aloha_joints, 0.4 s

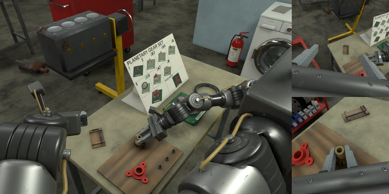R joints 31 15 -62 97 -26 -41 -134, 499 82 53, 45 66 -61, 83 -56 0, 24. L joints 51 87 -28 132 -55 -3 -77, 491 382 403, 72 -40 -56, -53 -84 -8, 110. Torso joints 823. Base. Camera 45 527 821, 53 -56 -64, -72 -69 1
[0.888, 1.516, -0.497, 2.309, -0.953, -0.054, -1.349, 1.00, 0.537, 0.256, -1.074, 1.700, -0.447, -0.712, -2.347, 0.21, 0.823, 0.000, 0.000, 0.000]

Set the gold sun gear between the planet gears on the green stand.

[0.890, 1.516, -0.496, 2.312, -0.957, -0.055, -1.346, 1.00, 0.546, 0.362, -0.995, 1.904, -0.582, -0.827, -2.160, 0.00, 0.823, 0.000, 0.000, 0.000]
